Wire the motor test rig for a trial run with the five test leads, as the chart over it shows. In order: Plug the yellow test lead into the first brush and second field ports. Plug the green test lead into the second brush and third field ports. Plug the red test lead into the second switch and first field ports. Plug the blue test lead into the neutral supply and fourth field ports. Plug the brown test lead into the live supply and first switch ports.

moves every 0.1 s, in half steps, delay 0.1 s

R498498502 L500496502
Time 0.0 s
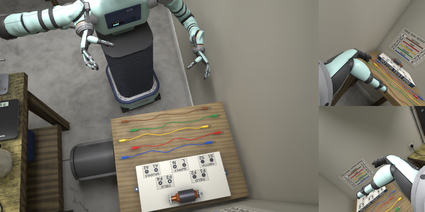C569 R458671361585513450449500414081t513490603i518589604m503590605e362680399 L557760393448519417415495552081t513510603i518411604m503411605e554788505

Lm500501500
Li498500500m500516499
L498498502i496500500m500537488
R500496504 Li496500500m501546468
Li497500500m502534463
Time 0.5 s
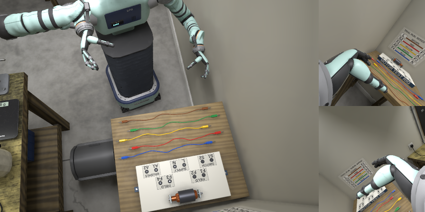C569 R458671361585513450449500414081t513490603i518589604m503590605e362680399 L557760393448519417415495552073t513510603i515411604m503439599e554788505

hold
hold
Lm500501494
hold
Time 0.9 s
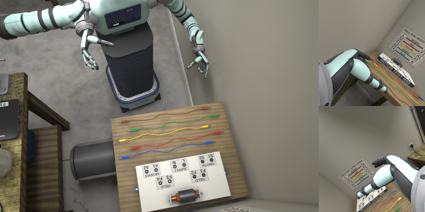C569 R458671361585513450449500414081t513490603i518589604m503590605e362680399 L557760393448519417415495552061t513511603i513411604m505464566e554788505

Rm500499500
Ri498500500m500484499
Ri496500500m500463488
Ri496500500m501454468
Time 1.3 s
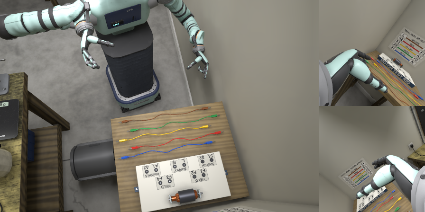C569 R458671361585513450449500414081t513490603i517589604m503579605e362680399 L557760393448519417415495552061t513511603i513411604m505464563e554788505

Ri497500500m502466463
hold
hold
Rm500499494
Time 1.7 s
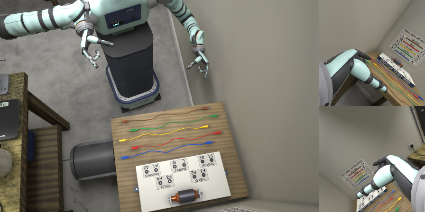C569 R458671361585513450449500414061t513490603i513589604m505537567e362680399 L557760393448519417415495552061t513511603i513411604m505464563e554788505

hold
L498502500502500496500
L498522498513500482500e494504494
L496554498527498461500e486510486
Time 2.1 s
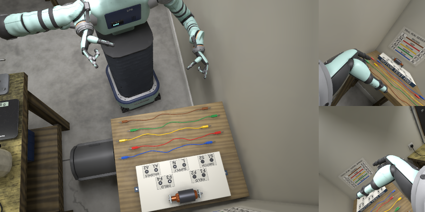C569 R458671361585513450449500414061t513489603i513589604m505537563e362680399 L557761393449522417415497552061t513511603i513411604m505464563e554788505

L496586500546500437500e479516479
L500610508563504418500e471520471
L505616522577510407500e465520465
L511606540589516403500e463520461
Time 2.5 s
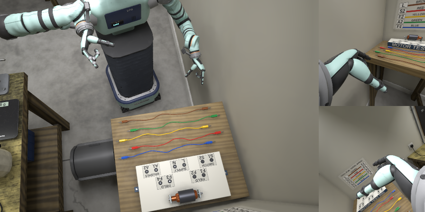C569 R458671361585513450449500414061t513489603i513589604m505537563e362680399 L558784394473573437420520557061t513511603i513411604m505464563e549792501

L514582555595520405500e461518459
L514554562595520415500e461516459
L512524562588518429500e463514463
L506504554574514446500e469510469
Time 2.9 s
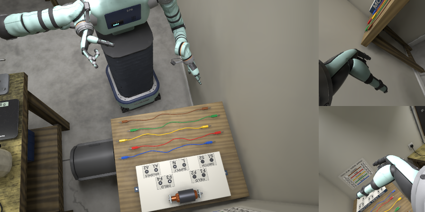C569 R458671361585513450449500414061t513489603i513589604m505537563e362680399 L562801408530595501446517582061t513511603i513411604m505464563e540796494

L503494538551510466500e477506477
L501492520529504483500
L500496508510500494500
hold
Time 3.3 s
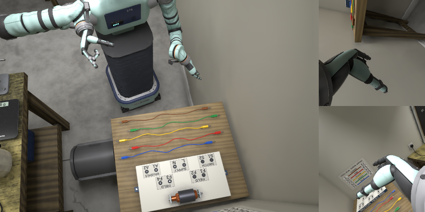C569 R458671361585513450449500414061t513489603i513589604m505537563e362679399 L564800416552581528453500588061t513511603i513411604m505464563e535797489

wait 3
L500496502
hold
L500496502
hold
hold
L500496502
R500490504 L500490502
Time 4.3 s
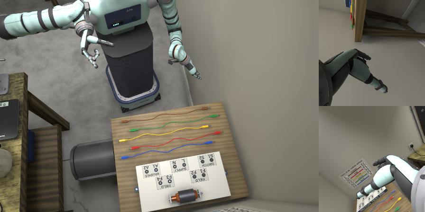C569 R458671361585513450449500414061t513489603i513589604m505537563e362679399 L564800416552581528453500588061t513511603i513411604m505464563e535797489

R498478506e502494494 L500478502e502480502
R498464506498500500500e502482492 L500464502498500498500e504460506
R498452506e502468496 L500452504e502450506
R498446506e504466498 L500448504e500452498
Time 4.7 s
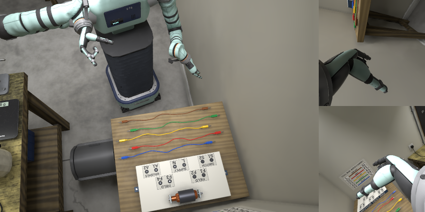C569 R458667362586513450449499414061t513489603i513589604m505537563e362677398 L564795415552581527453501588061t513511603i513411604m505464563e535793489

R500444504e504466498 L500446502e498454496
R502454502e504466498 L500454500e498454498
R502460500e502466500 L500460500e502454502
R500462500e500466502 L500460502e502454504
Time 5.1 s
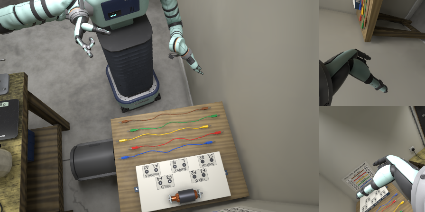C569 R458655362585513450449499414061t513489603i513589604m505537563e363669398 L564784416552581527453501588061t513511603i513411604m505464563e534783489

R500460502e500466502 L500460504e502454504
R500456504e502464500 L500458504e500456502
R500460502e502466500 L500460502e500456502
R500460500e502466498 L500460500e502456502
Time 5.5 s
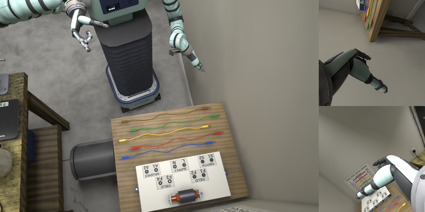C569 R458647362586513450449499414061t513489603i513589604m505537563e363661398 L564775416552581527453501588061t513511603i513411604m505464563e535773489

R502460500e502466498 L500460502e502454502
R502462500e502468498 L500462502e502456504
R500468500e502472496 L500470502e504456506
R500480500502500500500e500480496 L500480502502500502500e504464506
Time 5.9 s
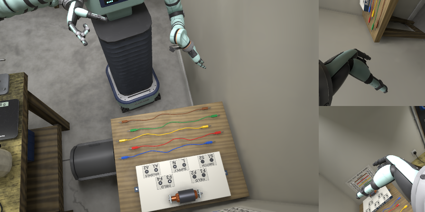C569 R458638362586513450449499414061t513489603i513589604m505537563e363654398 L564767416552581527453501588061t513511603i513411604m505464563e535763490

Re502494496 L500492502e502484502
hold
hold
hold
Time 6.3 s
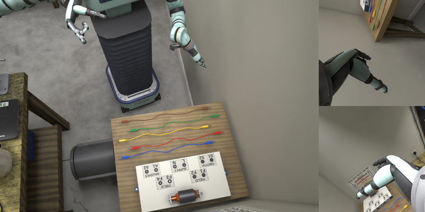C569 R458637361585514450449500414061t513489603i513589604m505537563e363652397 L564765416552581528453499588061t513511603i513411604m505464563e535758491

R500496504
hold
R504498506500498500500
R514504506504492498500
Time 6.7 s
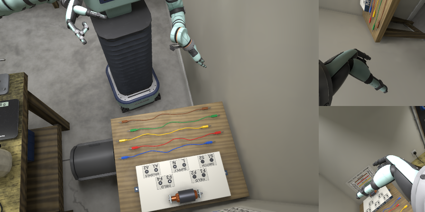C569 R458637361586513450449500414061t513489603i513589604m505537563e363652398 L564765416552581528453500588061t513511603i513411604m505464563e535759491

R524512505510486496500
R534518507516480497500e506510490
R546522514522472493500e508512488
R553524522528464489500e511520484
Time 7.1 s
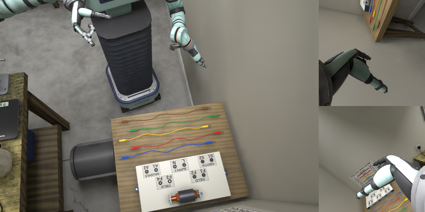C569 R463640362590515460458508409061t513489603i513589604m505537563e365654396 L564765416552581528453500588061t513511603i513411604m505464563e535759491

R559524530535458483500e511526482
R563522540543454475500e513530480
R570524552553450468500e519536477
R578532565569446462500e531544471
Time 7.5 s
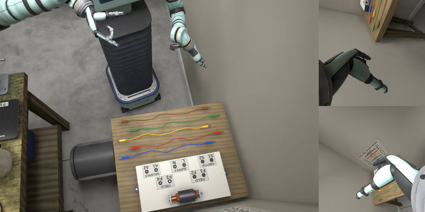C569 R477646369599509492490536407061t513489603i513589604m505537563e368659392 L564765416552581528453500588061t513511603i513411604m505464563e535759491

R581534577587446457500e537552467
R575522579604448451500e545552469
R564508570616452450500e545560471 Le500500500
R550494550628458448500e551570474
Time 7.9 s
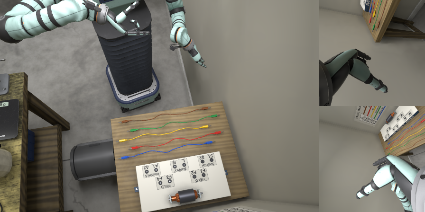C569 R494651385592469524539579452061t513489603i513589604m505537563e376669385 L564765416552581528453500588061t513511603i513411604m505464563e535758491

R539486517638466447500e551576478
R531492481644474447500e551582484
R524508447650482449500e552584492
R519538417654492453500e550590498
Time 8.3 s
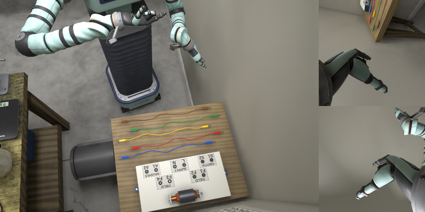C569 R503648387566426487571555545061t513489603i513589604m505537563e386684380 L564765416552581528453500588061t513511603i513411604m505464563e535759491

R515576400652502455500e552594506
R511620398647512461500e548590512
R507654412641522467500e545580518
R500682434633530474500e543582525
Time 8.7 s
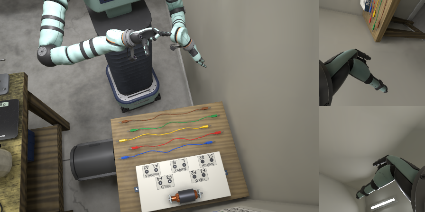C569 R506666364544467417574461555061t513489603i513589604m505537563e397703381 L564765416552581528453500588061t513511603i513411604m505464563e535759491

R483692457621538484500e539582533
R463690475606548492500e531584539
R446680492592552501500e525582545
R442666514582550507500e520576549
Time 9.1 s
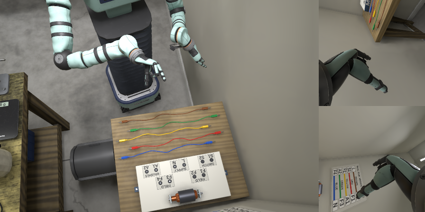C569 R501710352518545413570432479061t513489603i513589604m505537563e404721388 L564765416552581528453500588061t513511603i513411604m505464563e535759491

R443650532574544512500e518568551
R446630546564536516500e516560549
R450608552553530518500e514550547
R456586553545524518500e515542543
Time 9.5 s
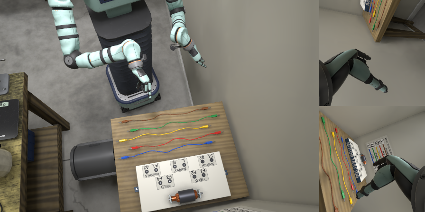C569 R488745359489585449558464427061t513489603i513589604m505537563e407736399 L564765416552581528453500588061t513511603i513411604m505464563e535759491

R464566549537518517500e513532536
R473550541528514515500e511526528
R481534529520510511500e507518522
R487520520514506506500e506512514
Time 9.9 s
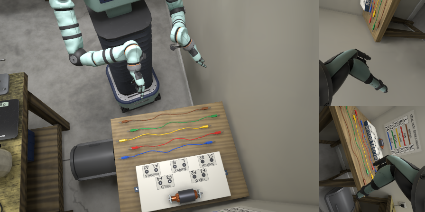C569 R480761370473594477549493413061t513489603i513589604m505537563e409744407 L564765416552581528453500588061t513511603i513411604m505464563e535759491

R492506510
hold
hold
hold
hold
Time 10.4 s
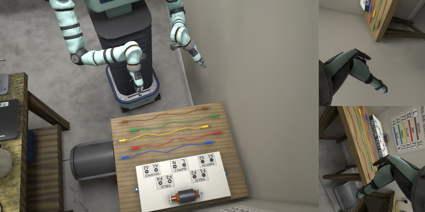C569 R478764372470594484547500412061t513489603i513589604m505537563e410745409 L564765416552581528453500588061t513511603i513411604m505464563e535759491

hold
R498494504
hold
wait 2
B503501498
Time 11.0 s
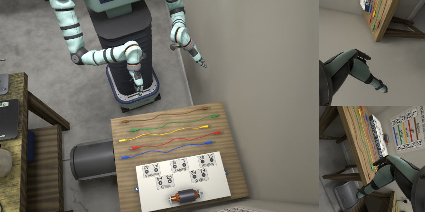C569 R478764373470594484547500412061t513489603i513589604m505537563e410745409 L564765416552581528453500588061t513511603i513411604m505464563e535759491

B512503491
B524505482
B535508473
B545510465
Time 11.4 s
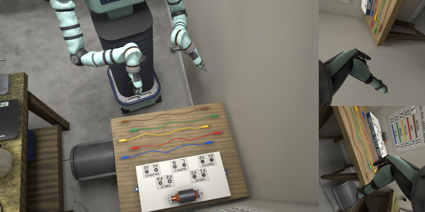C569 R477763367469594484544499410061t513489603i513589604m505537563e411745406 L564764407553581525456500590061t513511603i513411604m505464563e538759484

B554511459
B559512455
B560512454
B559512455
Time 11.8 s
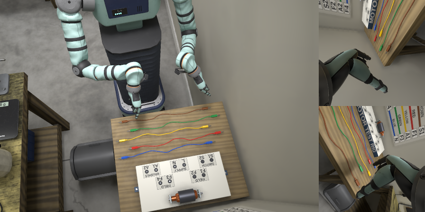C569 R475764342467594489531500405061t513489603i513589604m505537563e414745392 L568765370555581519468499595061t513511603i513411604m505464563e550759454

B556511457
B549510462
B541509469
B530507477
